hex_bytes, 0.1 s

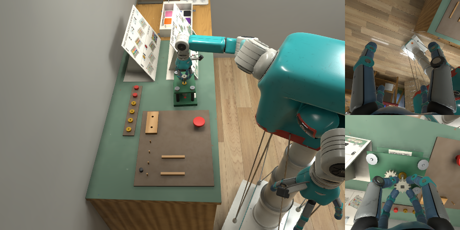R 3 1006 1092, 1 100 1, -61 1 -79, 25, tips 0 -19 122, 19 0 122, 0 19 122, -19 0 122. L 276 658 264, 0 100 0, -88 0 48, 126, tips 0 73 123, 73 0 123, 0 -73 123, -73 0 123. Base. Camera 1165, -4 77 64, 100 6 0

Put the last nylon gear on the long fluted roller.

800800807800800800EBA800800800800800800800800800800800800800800800800800800000800800800800800800800800800800800800800800800
